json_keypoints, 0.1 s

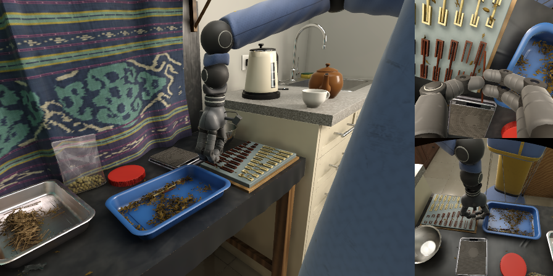R 660 -37 61, 5 3 -100, -52 86 1, 0, tips 0 -10 159, 15 8 161, -15 8 161. Base. Camera 49 311 385, 83 -45 -34, -49 -87 -4
{"arm": {"points": [654.0, -40.7, 180.7, 664.8, -45.1, 60.8, 654.4, -28.0, 60.9], "thumb": [0.0, -10.5, 159.1], "index": [15.2, 8.2, 160.7], "middle": [-15.2, 8.4, 160.5]}, "base": [0.0, 0.0, 0.000]}

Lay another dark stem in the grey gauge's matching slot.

{"arm": {"points": [664.6, -66.1, 174.1, 674.9, -72.4, 54.3, 668.8, -53.4, 54.4], "thumb": [0.0, -7.4, 157.1], "index": [15.2, 4.7, 158.8], "middle": [-15.2, 5.8, 159.0]}}
